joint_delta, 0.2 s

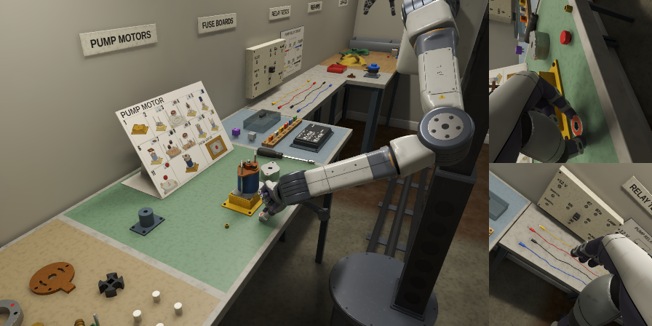R joints -47 66 93 129 93 -98 14, 305 -469 494, 0 0 -100, 100 0 0, 96, tips 15 -12 123, 21 106 124, 4 106 125, -13 107 122, -28 104 102. L joints -30 45 16 79 109 -52 -138, 348 505 16, 53 13 -84, -26 97 -1, 13, tips 14 -26 124, 15 -65 125, 7 -44 69, -10 -40 62, -21 -40 56. Torso joints 897. Camera 5 1210 608, 44 -76 -48, -86 -51 0

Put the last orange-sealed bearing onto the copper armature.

R500499500500500500499500 L478509520528504498519487t501494499i500506499m500500497r500500497l500499498
